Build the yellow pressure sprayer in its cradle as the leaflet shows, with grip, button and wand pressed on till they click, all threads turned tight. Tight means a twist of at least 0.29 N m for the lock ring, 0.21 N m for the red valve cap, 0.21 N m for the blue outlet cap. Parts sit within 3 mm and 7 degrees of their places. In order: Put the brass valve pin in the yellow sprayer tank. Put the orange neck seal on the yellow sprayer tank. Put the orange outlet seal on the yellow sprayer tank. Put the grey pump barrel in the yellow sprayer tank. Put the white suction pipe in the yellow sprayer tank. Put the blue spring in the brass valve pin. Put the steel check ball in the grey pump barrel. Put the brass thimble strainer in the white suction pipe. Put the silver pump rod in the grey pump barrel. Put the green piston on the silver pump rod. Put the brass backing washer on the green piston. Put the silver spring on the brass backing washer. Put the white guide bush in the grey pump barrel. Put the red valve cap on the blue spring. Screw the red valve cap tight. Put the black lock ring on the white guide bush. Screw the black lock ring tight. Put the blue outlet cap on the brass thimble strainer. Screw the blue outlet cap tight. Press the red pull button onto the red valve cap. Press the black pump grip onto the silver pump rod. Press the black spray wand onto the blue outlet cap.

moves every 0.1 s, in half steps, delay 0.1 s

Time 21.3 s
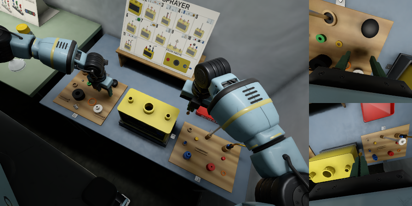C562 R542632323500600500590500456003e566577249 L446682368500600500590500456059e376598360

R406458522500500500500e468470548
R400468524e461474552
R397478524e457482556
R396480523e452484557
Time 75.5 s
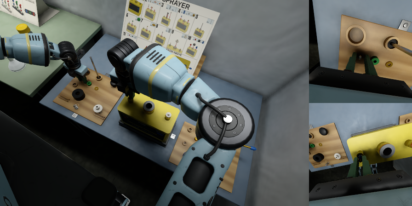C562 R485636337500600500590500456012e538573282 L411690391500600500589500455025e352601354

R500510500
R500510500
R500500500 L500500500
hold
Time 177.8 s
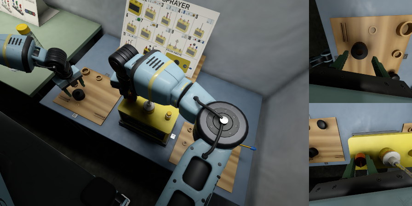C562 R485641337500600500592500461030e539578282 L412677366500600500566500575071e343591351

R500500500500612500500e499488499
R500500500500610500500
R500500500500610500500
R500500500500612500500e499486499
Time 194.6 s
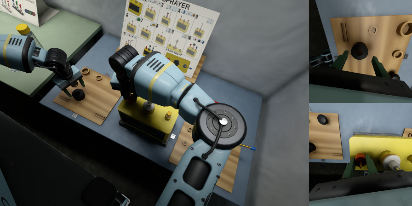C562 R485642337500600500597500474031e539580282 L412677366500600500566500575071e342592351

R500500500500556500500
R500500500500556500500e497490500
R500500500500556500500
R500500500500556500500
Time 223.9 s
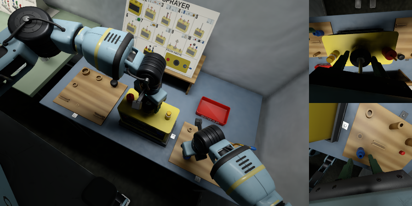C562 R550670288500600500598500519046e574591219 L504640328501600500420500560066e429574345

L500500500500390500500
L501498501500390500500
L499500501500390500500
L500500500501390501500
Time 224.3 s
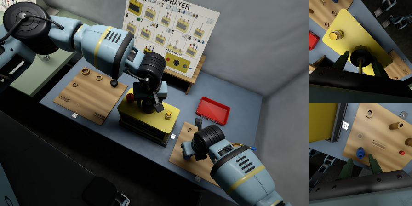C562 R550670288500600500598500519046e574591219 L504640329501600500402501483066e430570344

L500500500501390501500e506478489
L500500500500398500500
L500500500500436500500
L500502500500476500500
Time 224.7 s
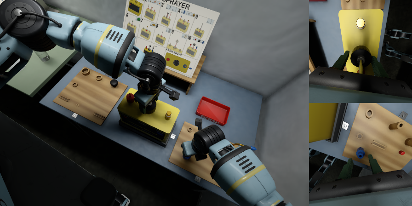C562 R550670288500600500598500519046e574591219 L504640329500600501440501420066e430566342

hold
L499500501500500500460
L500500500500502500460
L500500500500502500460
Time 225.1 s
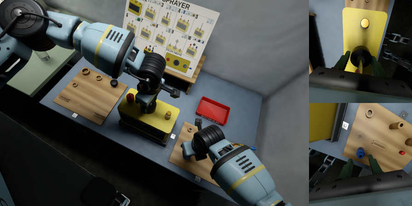C562 R550670288500600500598500519046e574591219 L504640328500600501444501417058e431566342

L501500501500500500490
L501500501500500500490
L500500500500500500490
hold
hold
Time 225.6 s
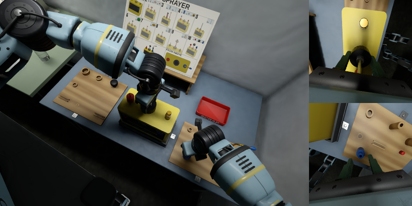C562 R549670288500600500598500519046e574591219 L504640328500600501444501417057e431566342

L501500501
hold
hold
L500500500500546500500
L500500500500592500500
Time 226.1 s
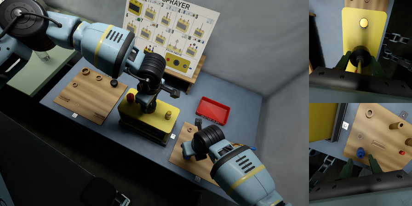C562 R549670288500600500598500519046e574591219 L504640328500600501444501417057e431566342

L501500501500608500500
L501500501500610500500
L500500500500610500500
L500500500500610500500
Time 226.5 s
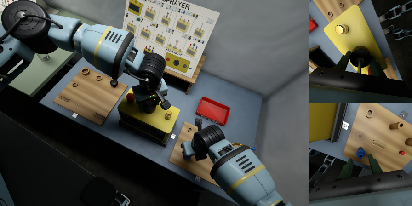C562 R549670288500600500598500519046e574591219 L504640328501600501403501476057e430570343

L500500500500610500500
L500500500499610501500
L500500500499610501500e501510501
L500500500500610500500
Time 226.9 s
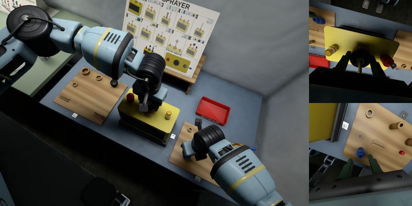C562 R550670288500600500598500519046e574591219 L504640328501600500416501555057e429573345

L500500500500610500500
L500500500499610501500
L500500500500610500500
L500500500500612500500
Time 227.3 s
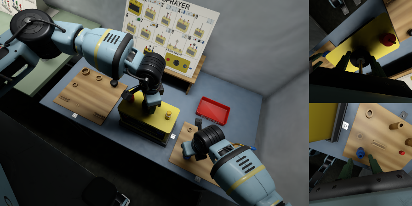C562 R550670288500600500598500519046e574591219 L504640328501600500483501598057e429576345

L500500500500612500500e504504499
L500500500500610500500
L500500500500610500500
L501500501500610500500
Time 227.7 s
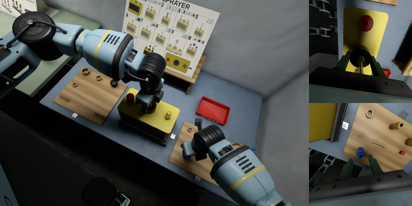C562 R550670288500600500598500519046e574591219 L504640328500600500561500580057e429578346

L501500501500610500500
L501500501500610500500
L500500500500610500500
L500500500500610500500
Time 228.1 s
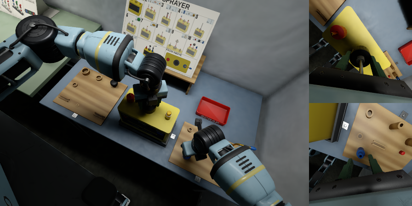C562 R549670288500600500598500519046e574591219 L504640328500600500599500510057e429580346

L500500500500612500500e501498499
L501500501500610500500
L501500501500610500500
L501500501500610500500
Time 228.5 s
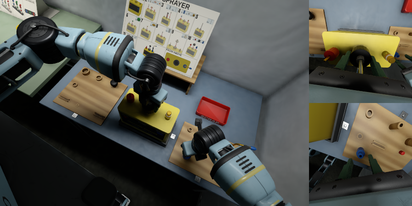C562 R550670288500600500598500519046e574591219 L504640328500600500575500434057e429581346

L501500501500610500500
L500500500500602500510
L500500500500566500509
hold
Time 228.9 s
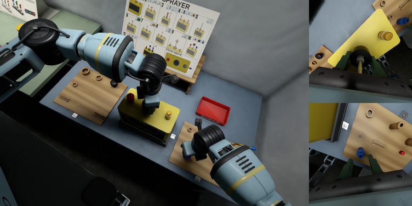C562 R550670288500600500598500519046e574591219 L504640329500600501505501400064e429582346

hold
hold
hold
L500500500500454500500
L500500500500410500500
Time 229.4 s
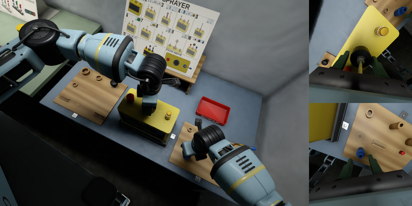C562 R550670288500600500598500519046e574591219 L504641329500600501495501400066e429583346

L500500500501392501500
L500500500501390501500e503488497
L500500500500390500500
L500500500500390500500
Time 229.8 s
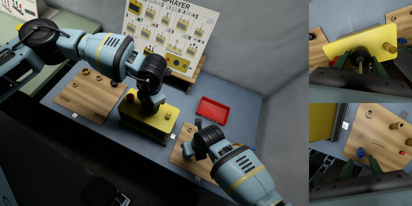C562 R550670288500600500598500519046e574591219 L504641329499600501563501422066e430581346

L500500500500390500500
L500500500500390500500
L500500500501390501500
L500500500501390501500
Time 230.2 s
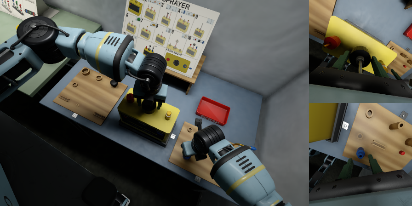C562 R550670288500600500598500519046e574591219 L504641329500600500600500493066e429580346

L500500497500390500500
L500500500501390499500e497486500
L500500500501390499500
L500500500500390500500
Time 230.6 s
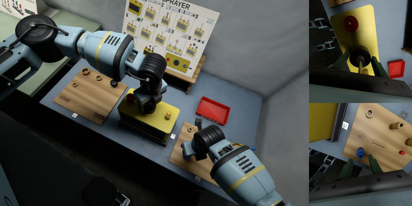C562 R550670288500600500598500519046e574591219 L504641329500600500573500568066e429579346

L500500500500390500500
L500500500501390501500
L500500500501390501500
L500500500500390500500
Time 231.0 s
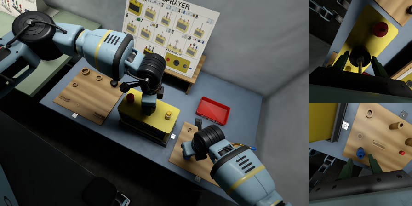C562 R550670288500600500598500519046e574591219 L504641328500600500500500600066e429577345

L500498500500390500500e500484497
L500500500500390500500
L500500500500390500500
L500500500500390500500
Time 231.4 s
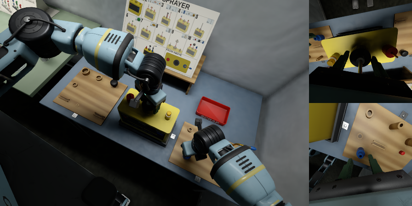C562 R550670288500600500598500519046e574591219 L504640329501600500427500568066e429574345

L500500503501390501500
L500500500501390501500e506480492
L500500500500390500500
L500500500500390500500
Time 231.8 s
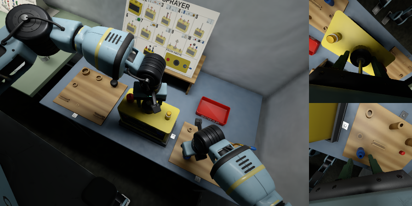C562 R550670288500600500598500519046e574591219 L504641329500600500400501493066e430571344

L500500500501390501500
L500500500501396501500
L500500500500436500500
L500500500500476500500
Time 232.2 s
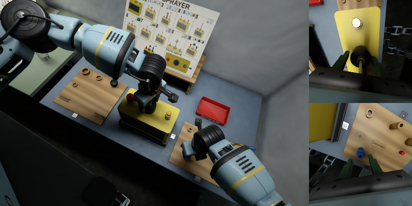C562 R550670288500600500598500519046e574591219 L504641329500600501436501423066e431567342

L499500501500496500500
L500500500500500500460
L500500500500502500460
L500500500500502500460
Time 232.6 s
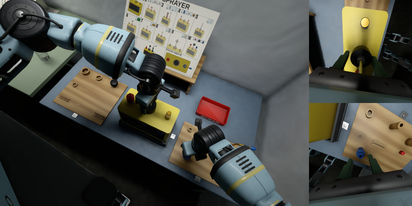C562 R550670288500600500598500519046e574591219 L504641329500600501444501417065e431567342

L501500501500500500490
L501500501500500500490
L501500501500500500490
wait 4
L500500500500544500500
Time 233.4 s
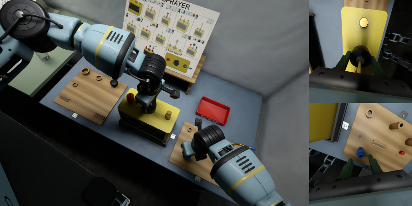C562 R549670288500600500598500519046e574591219 L504640328500600501444501417057e431567342

L500500500499588499500
L501500501499606499500
L500500500500606500500
L500500500500606500500
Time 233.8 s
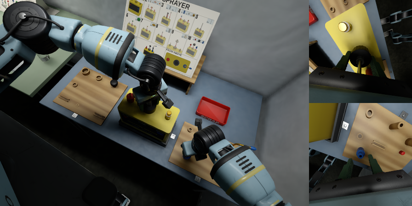C562 R550670288500600500598500519046e574591219 L504641329500600501407501465057e430570343

L500500500500608500500e498512504
L500500500499608501500
L500500500499606501500
L500500500499606501500
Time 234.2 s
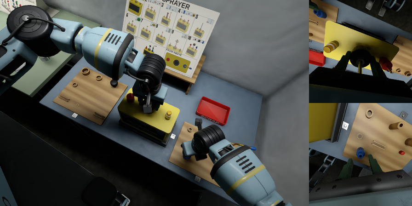C562 R550670288500600500598500519046e574591219 L504641329501600501409501542057e429573344

L500500500499606501500
L500500500499606501500
L500500500500608500500e499504501
L500500500500608500500
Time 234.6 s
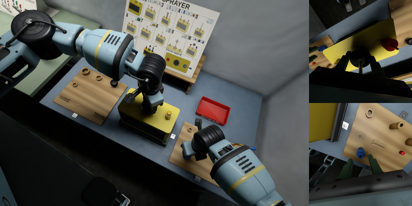C562 R550670288500600500598500519046e574591219 L504641328501600500466500594057e429576345

L500500500500606500500
L500500500500606500500
L500500500499608501500
L500500500499608501500
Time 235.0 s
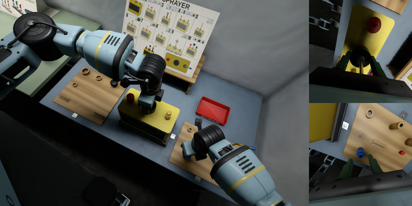C562 R550670288500600500598500519046e574592219 L504641328500600500544500590057e429578346

L500500500500606500500
L500500500500606500500
L499500501500606500500e500502500
L499500501500608500500
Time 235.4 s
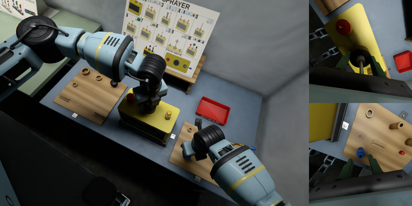C562 R550670288500600500598500519046e574592219 L504641328500600500591500541057e429580346

L501500501500600500510
L501500501500562500509
L500500500501522501500
L500500500501504501500
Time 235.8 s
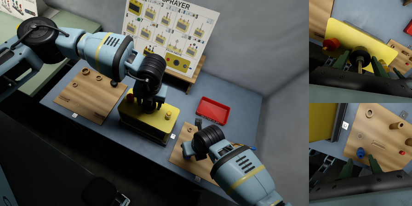C562 R550670288500600500598500519046e574591219 L504641329500600500597500476066e429581346

hold
hold
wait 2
L499500499500464500500
L499500499500426500500
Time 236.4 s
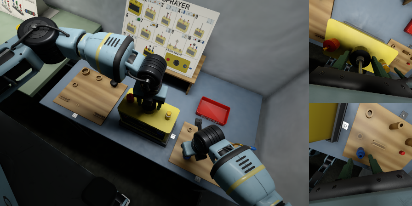C562 R550670288500600500598500519046e574591219 L504641329500600501597501475066e430581346

L500500500500412500500
L501500501500418500500
L500500500500450500500
L500500500500482500500
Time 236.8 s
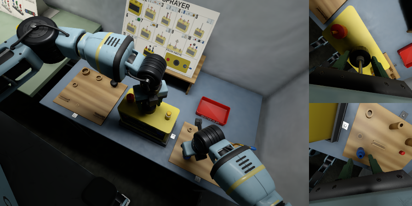C562 R550670288500600500598500519046e574591219 L504641329500600500595500532066e429580346

hold
L500500500500500500460
L500500497500500500460
L501500499500500500460
